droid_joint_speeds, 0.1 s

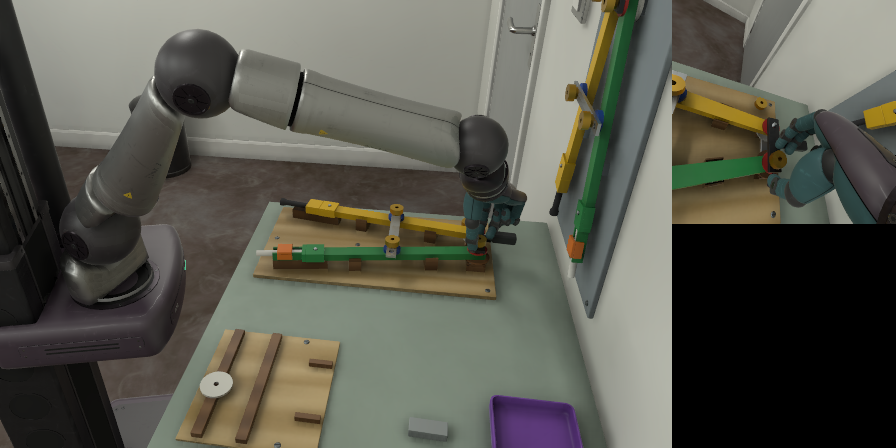R joints 31 40 27 71 17 55 -68, 650 -44 66, -1 0 -100, 67 74 -1, 34, tips 15 23 124, 24 71 125, 6 72 125, -10 40 61, -22 39 55. Torso joints 492. Base. Camera 335 -785 593, 9 83 -54, 99 -12 -1

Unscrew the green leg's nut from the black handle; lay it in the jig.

[-0.99, -0.40, -1.06, 0.44, -0.47, -0.80, 2.23, 0.64, 0.000, 0.000, 0.000, 0.000, 0.000, 0.000, 0.000, 0.000, 0.000, 0.000, 0.000, 0.000, 0.000, 0.000, 0.000, 0.000, 0.000, 0.000, 0.00]
